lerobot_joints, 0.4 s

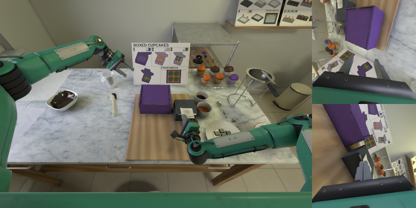R joints 64 43 -114 129 -30 -89 31, 523 -150 95, 98 6 -21, 22 -23 95, 0. L joints 92 32 -99 59 -47 66 14, 771 164 210, 4 -65 -76, 6 76 -65, 59. Torso joints 743. Base. Head 0 48. Camera 136 0 632, 67 0 -74, 0 -100 0
{"right_j1.pos": 64.3, "right_j2.pos": 43.4, "right_j3.pos": -113.9, "right_j4.pos": 128.8, "right_j5.pos": -30.1, "right_j6.pos": -89.1, "right_j7.pos": 31.5, "right_grip.pos": 0, "left_j1.pos": 91.6, "left_j2.pos": 32.1, "left_j3.pos": -98.8, "left_j4.pos": 59.2, "left_j5.pos": -46.7, "left_j6.pos": 66.0, "left_j7.pos": 13.8, "left_grip.pos": 54, "t1.pos": 743.3, "forward.pos": 0.0, "left.pos": 0.0, "turn_left.pos": 0.0, "pan.pos": -0.1, "tilt.pos": 47.9}

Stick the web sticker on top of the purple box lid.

{"right_j1.pos": 65.1, "right_j2.pos": 43.9, "right_j3.pos": -112.5, "right_j4.pos": 130.9, "right_j5.pos": -28.9, "right_j6.pos": -90.0, "right_j7.pos": 30.2, "right_grip.pos": 0, "left_j1.pos": 91.6, "left_j2.pos": 32.2, "left_j3.pos": -98.8, "left_j4.pos": 59.2, "left_j5.pos": -46.7, "left_j6.pos": 66.0, "left_j7.pos": 13.8, "left_grip.pos": 54, "t1.pos": 743.6, "forward.pos": 0.0, "left.pos": 0.0, "turn_left.pos": 0.0, "pan.pos": -0.1, "tilt.pos": 47.9}
